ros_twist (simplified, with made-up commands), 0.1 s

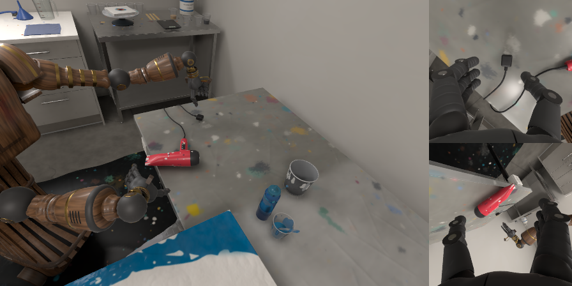R 647 109 905, -26 75 -61, -93 -2 38, 126, tips 0 -75 145, 23 74 147, 0 74 147, -23 74 147. L 630 717 897, 25 12 -96, -8 -99 -14, 75, tips 0 47 145, 23 -46 146, 0 -46 146, -23 -46 146. Camera 949 -312 1595, -14 71 -69, 95 28 10

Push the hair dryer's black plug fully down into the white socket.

right_twist: {linear: {x: -0.001, y: 0.000, z: -0.096}, angular: {x: 0.00, y: 0.00, z: 0.00}}
right_gripper: {position: 0.126}
right_thumb: {thumb_x: 0.000, thumb_y: 0.000, thumb_z: 0.000}
right_index: {index_x: 0.000, index_y: 0.000, index_z: 0.000}
right_middle: {middle_x: 0.000, middle_y: 0.000, middle_z: 0.000}
right_ring: {ring_x: 0.000, ring_y: 0.000, ring_z: 0.000}
left_twist: {linear: {x: 0.003, y: 0.000, z: -0.093}, angular: {x: 0.00, y: 0.00, z: 0.00}}
left_gripper: {position: 0.076}
left_thumb: {thumb_x: 0.000, thumb_y: 0.000, thumb_z: 0.000}
left_index: {index_x: 0.000, index_y: 0.000, index_z: 0.000}
left_middle: {middle_x: 0.000, middle_y: 0.000, middle_z: 0.000}
left_ring: {ring_x: 0.000, ring_y: 0.000, ring_z: 0.000}
